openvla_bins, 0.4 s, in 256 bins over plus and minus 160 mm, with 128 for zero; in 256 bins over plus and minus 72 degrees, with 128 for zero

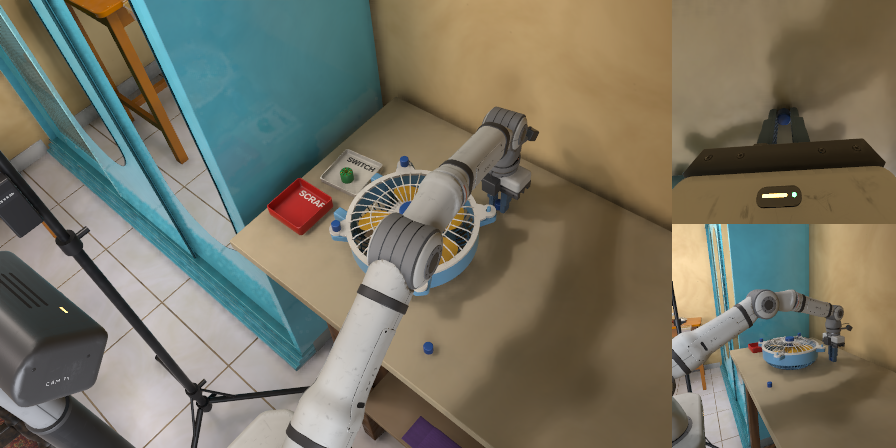R 350 -43 1352, 16 60 78, 72 47 -51, 17. Camera 1095, -16 -61 -78

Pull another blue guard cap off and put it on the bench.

128 128 128 128 128 128 77
